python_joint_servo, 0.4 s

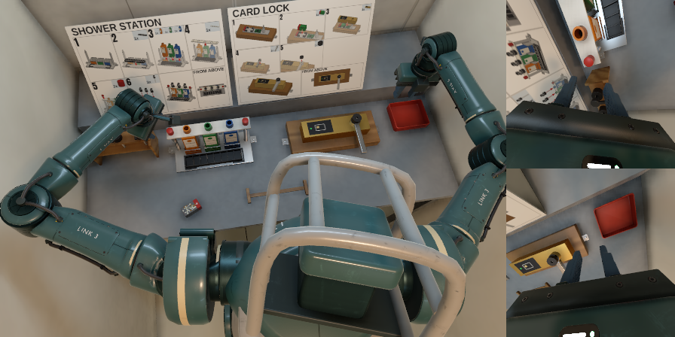R joints 84 44 -83 61 -95 90 17, 581 -357 190, 1 0 -100, 0 -100 0, 34. L joints 109 72 -117 106 -96 69 -79, 471 383 191, 24 3 -97, -89 40 -21, 50. Torso joints 442. Base. Camera 8 100 1089, 35 0 -94, 0 -100 0
right.servo_j([1.472, 0.760, -1.448, 1.072, -1.662, 1.579, 0.303])
right.gripper.move(0.034)
left.servo_j([1.897, 1.252, -2.041, 1.845, -1.681, 1.205, -1.375])
left.gripper.move(0.050)
torso.move(0.442)
base.move(0.000, 0.000, 0.000)

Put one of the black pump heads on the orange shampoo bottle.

right.servo_j([1.468, 0.760, -1.449, 1.071, -1.663, 1.575, 0.303])
left.servo_j([1.865, 1.238, -2.007, 1.719, -1.591, 1.260, -0.758])
torso.move(0.445)
